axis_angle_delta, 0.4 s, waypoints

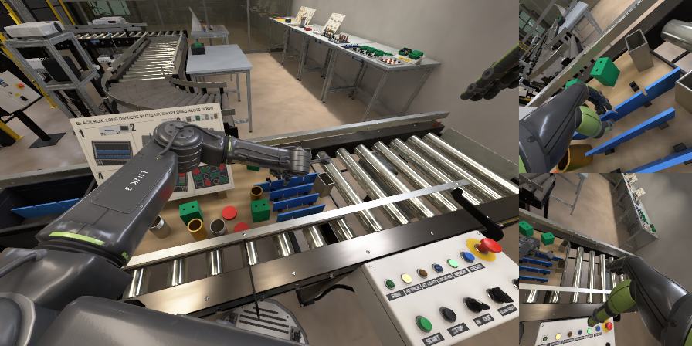R 403 -294 436, 0 0 -100, 100 0 0, 96, tips 15 -12 123, 21 106 124, 4 106 125, -13 107 122, -28 104 102. L 557 -2 39, 0 0 -100, -91 -40 0, 17, tips 15 -31 124, 24 -63 125, 6 -63 125, -10 -41 66, -22 -40 59. Base. Head 10 47. Camera 102 11 559, 67 12 -73, 17 -98 0

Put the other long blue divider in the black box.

right position: 0.0 0.0 0.0; rotation: -0.72 -0.69 -0.03 0.1
left position: 0.0 0.0 0.0; rotation: 0.39 -0.87 -0.31 0.9; gripper: 0.3; thumb: 0.0 -0.6 0.0; index: 0.0 0.7 0.0; middle: 0.0 0.9 0.0; ring: 0.0 0.0 -0.1; little: 0.0 0.0 0.0
base: 0.0 0.0 0.0
head: -0.2 0.0
